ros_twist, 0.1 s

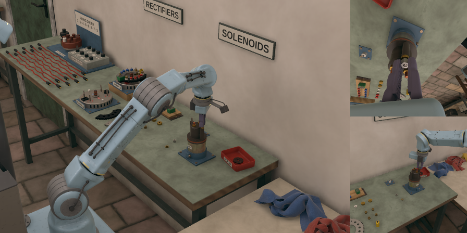R 652 53 167, 0 0 -100, -82 -57 0, 11. Camera -399 -1164 1080, 53 70 -48, 79 -61 -1

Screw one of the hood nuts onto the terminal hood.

twist: {linear: {x: 0.000, y: 0.000, z: 0.000}, angular: {x: 0.01, y: 0.00, z: -0.80}}
gripper: {position: 0.007}
